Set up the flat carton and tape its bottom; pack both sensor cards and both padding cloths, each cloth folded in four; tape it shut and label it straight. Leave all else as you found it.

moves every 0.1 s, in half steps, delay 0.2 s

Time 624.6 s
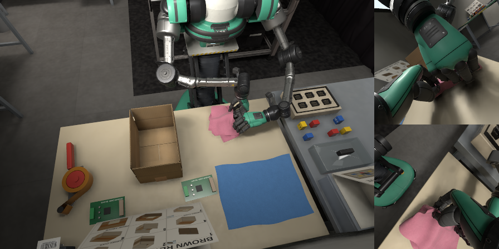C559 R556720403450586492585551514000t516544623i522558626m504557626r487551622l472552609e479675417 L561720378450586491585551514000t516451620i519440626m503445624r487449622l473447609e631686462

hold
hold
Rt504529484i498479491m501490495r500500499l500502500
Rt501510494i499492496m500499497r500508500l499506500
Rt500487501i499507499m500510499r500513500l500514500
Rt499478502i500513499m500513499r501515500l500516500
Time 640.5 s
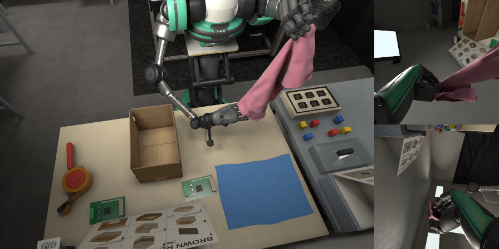C559 R548662352519416449593499536031t515524624i521570625m504570625r488570622l472572609e462692436 L564576357514547413599500517000t516450620i519439626m503446624r487449622l473447609e622613438

R506494487485494495500
R505488488
R505482488498500499500 L499498502
R504476490
R504474493
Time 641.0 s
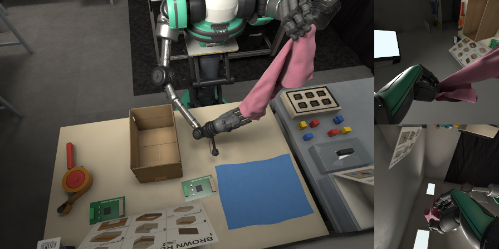C559 R550660349518409462591500541031t515524624i521570625m504570625r488570622l472572609e472688428 L564576357514547413599500517000t516450620i519439626m503446624r487449622l473447609e622613438

R504476493
R502482494
R503486497
R500490500
hold
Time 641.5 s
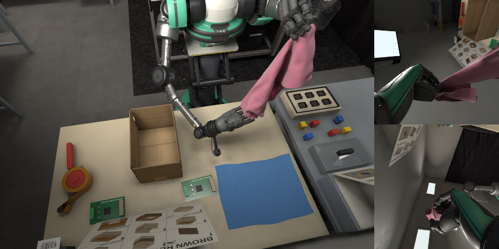C559 R551655347517409462591500541031t515524624i521570625m504570625r488570622l472572609e473686426 L564576357514547413599500516000t516450620i519439626m503446624r487449622l473447609e622613438

hold
R500500500
hold
hold
hold
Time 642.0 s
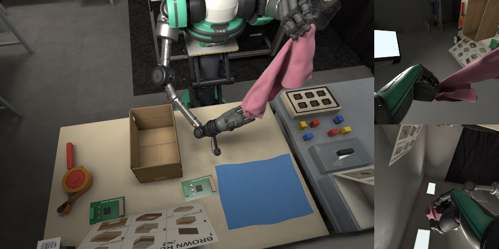C559 R551654347517409462591500541031t515524624i521570625m504570625r488570622l472572609e472686426 L564576357514547413599500516000t516450620i519439626m503446624r487449622l473447609e622613438

hold
hold
hold
hold
hold
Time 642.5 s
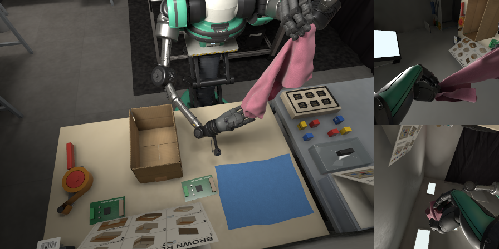C559 R551654347517409462591500541031t515524624i521570625m504570625r488570622l472572609e472686426 L564576357514547413599500517000t516450620i519439626m503446624r487449622l473447609e622613438

hold
hold
hold
hold
hold
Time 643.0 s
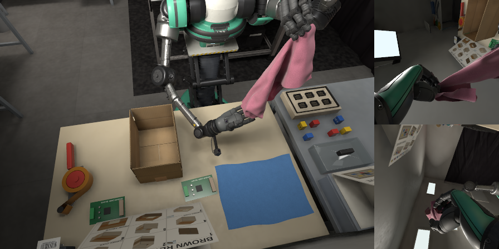C559 R551654347517409462591500541031t515524624i521570625m504570625r488570622l472572609e472686426 L564576357514547413599500516000t516450620i519439626m503446624r487449622l473447609e622613438

hold
hold
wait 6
R500506500
R502512501t500499500i500501500m500501500r500501500l500501500
R502516501
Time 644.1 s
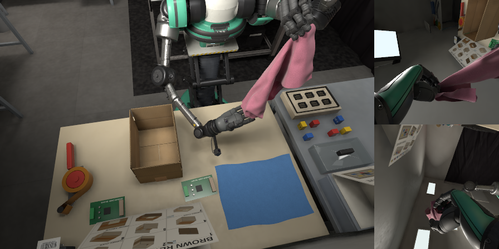C559 R551654347517409462591500541031t515524624i521570625m504570625r488570622l472572609e472686426 L564576357514547413599500516000t516450620i519439626m503446624r487449622l473447609e622613438

R503518503t500498500i500502500m500502500r500502500l500502500
R506520502500498500500
R507518504t500497500i500503500m500503500r500503500l501503500
R507514504i500502500m500502500
R509512505i500502500m500502500r500502500l500502500
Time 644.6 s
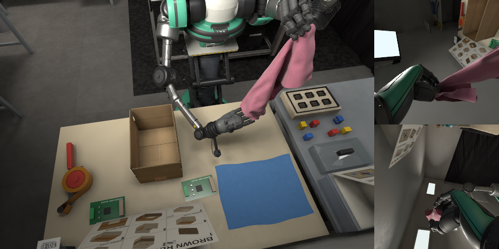C559 R551658347518409462591500542034t515522624i521571625m504571625r488572622l472574609e474687426 L564576357514547413599500517000t516450620i519439626m503446624r487449622l473447609e622613438

R509508505
R507504504
hold
R502500501
hold
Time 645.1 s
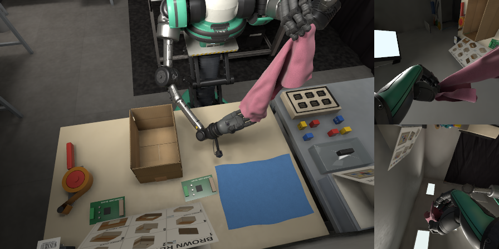C559 R553661348518409462591500542039t515520624i521574625m504574625r488574622l472576609e476687427 L564576357514547413599500517000t516450620i519439626m503446624r487449622l473447609e622613438

hold
hold
hold
hold
hold
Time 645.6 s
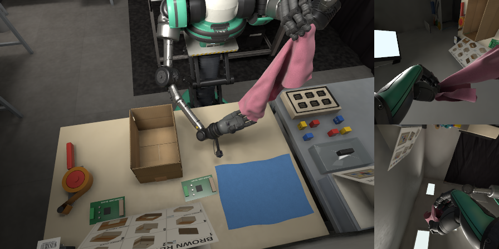C559 R554661348518409462591500542039t515520624i521574625m504574625r488574622l472576609e476687427 L564576357514547413599500516000t516450620i519439626m503446624r487449622l473447609e622613438

hold
hold
hold
hold
hold
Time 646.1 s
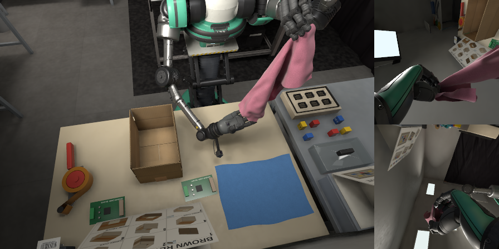C559 R554661348518409462591500542039t515520624i521574625m504574625r488574622l472576609e476687427 L564576357514547413599500516000t516450620i519439626m503446624r487449622l473447609e622613438

hold
hold
hold
hold
hold
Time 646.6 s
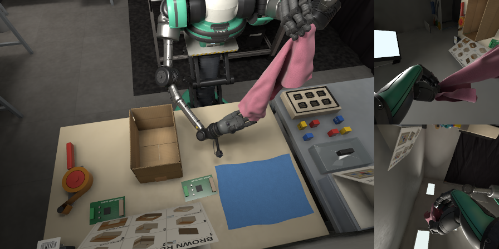C559 R554661348518409462591500542039t515520624i521574625m504574625r488574622l472576609e476687427 L564576357514547413599500516000t516450620i519439626m503446624r487449622l473447609e622613438

hold
hold
hold
hold
R499496504
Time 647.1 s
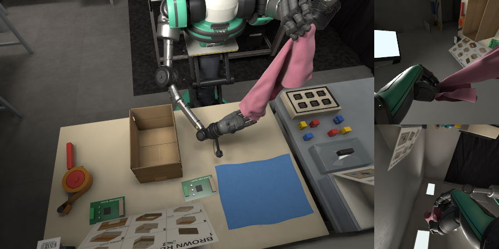C559 R554661348518409462591500542039t515520624i521574625m504574625r488574622l472576609e476687427 L564576357514547413599500516000t516450620i519439626m503446624r487449622l473447609e622613438

R499492507i500499500m500499500l500499500
R499490510
R498490511t501501500r500498500l500498500e482500503
R498488511r500499500l501500500
R499488510t500501500
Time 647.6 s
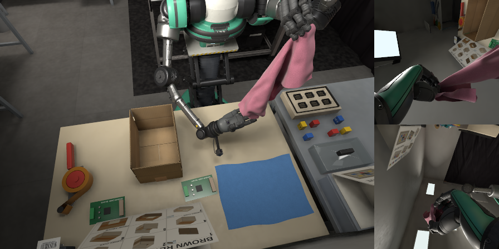C559 R554660349518409462591500542038t515520624i521573625m504573625r488574622l472575609e475688427 L564576357514547413599500516000t516450620i519439626m503446624r487449622l473447609e622613438

R501492508l500501500
hold
R500496503
hold
hold
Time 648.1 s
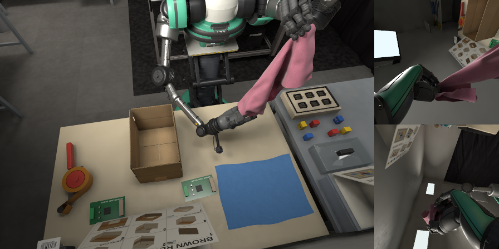C559 R553658351518409462591500542037t515521624i521573625m504573625r488573622l472576609e472688428 L564576357514547413599500516000t516450620i519439626m503446624r487449622l473447609e622613438

hold
hold
hold
hold
hold
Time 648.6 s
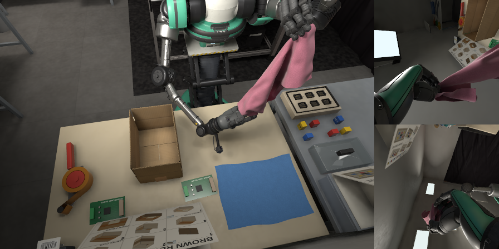C559 R553658351518409462591500542037t515521624i521573625m504573625r488573622l472576609e472688428 L564576357514547413599500516000t516450620i519439626m503446624r487449622l473447609e622613438

hold
R500506503
R500512503t500499500r500501500
R502520504
R503524505i500501500m500501500r500501500l500501500
R503526508t500499500r500501500
R502526507502502501500t500499500i500502500m500502500r500501500l500502500
R502526507t500499500r500501500
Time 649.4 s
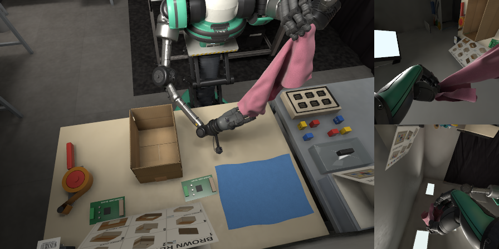C559 R554661352518409462591500542038t515520624i521573625m504573625r488574622l472576610e473689429 L564576357514547413599500517000t516450620i519439626m503446624r487449622l473447609e622613438

R503526505t500498500r500501500
R503524505t500499500r500501500
R502520504
R502516504
R502510504
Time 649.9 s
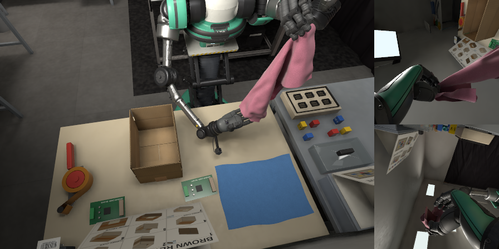C559 R554668354518410461591500541041t515519624i521575625m504575625r487575622l472578610e475691430 L564576357514547413599500517000t516450620i519439626m503446624r487449622l473447609e622613438

R502504501
hold
hold
hold
hold
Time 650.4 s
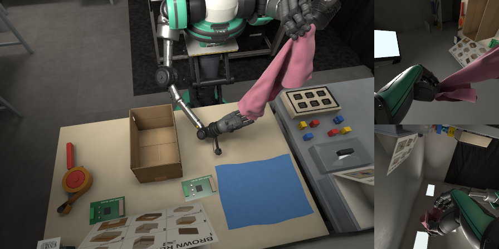C559 R555671354518410461591500541041t515519624i521575625m504575625r487576622l472578610e476691431 L564576357514547413599500516000t516450620i519439626m503446624r487449622l473447609e622613438

hold
hold
hold
hold
hold
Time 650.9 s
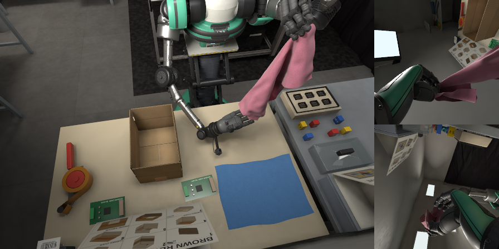C559 R555671354518410461591500541041t515519624i521575625m504575625r487576622l472578610e476691431 L564576357514547413599500516000t516450620i519439626m503446624r487449622l473447609e622613438

hold
hold
hold
hold
hold
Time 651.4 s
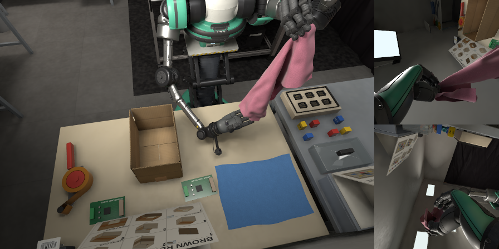C559 R555671354518410461591500541041t515519624i521575625m504575625r487576622l472578610e476691431 L564576357514547413599500517000t516450620i519439626m503446624r487449622l473447609e622613438

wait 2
R499500502 L500500500500502500500
L501500498500506500500
R497498503 L504500498500512500500
R497498503 L504498498500514500500
R496498505 L505498497500516500500
